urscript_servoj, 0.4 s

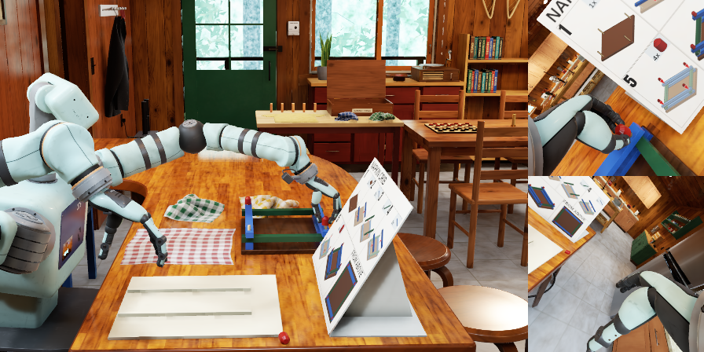R joints 76 136 -45 119 138 -82 49, 360 -440 1242, 0 0 -100, 98 -17 0, 81, tips 13 -10 103, 18 89 104, 3 90 105. L joints 107 55 -96 64 110 -60 46, 713 235 1089, 0 0 -100, -100 9 0, 12, tips 13 -25 105, 18 -50 105, 3 -49 105. Torso joints 260. Base. Camera 596 -1439 1626, -3 97 -24, 100 3 0
servoj([1.3270, 2.3794, -0.7843, 2.0808, 2.4093, -1.4380, 0.8580]) # right
rq_move(0) # right
set_thumb([0.013, -0.010, 0.103]) # right
set_index([0.018, 0.089, 0.104]) # right
set_middle([0.003, 0.090, 0.105]) # right
servoj([1.8600, 0.9619, -1.6792, 1.1222, 1.9250, -1.0424, 0.7957]) # left
rq_move(216) # left
set_thumb([0.013, -0.025, 0.105]) # left
set_index([0.018, -0.050, 0.105]) # left
set_middle([0.003, -0.049, 0.105]) # left
set_torso([0.260])
set_base([0.000, 0.000, 0.0000])

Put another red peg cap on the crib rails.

servoj([1.3278, 2.3804, -0.7852, 2.0816, 2.4101, -1.4380, 0.8566]) # right
servoj([1.8510, 0.9640, -1.6826, 1.1326, 1.9088, -1.0276, 0.8024]) # left
rq_move(255) # left
set_thumb([0.014, -0.032, 0.103]) # left
set_index([0.018, -0.045, 0.104]) # left
set_middle([0.004, -0.050, 0.104]) # left
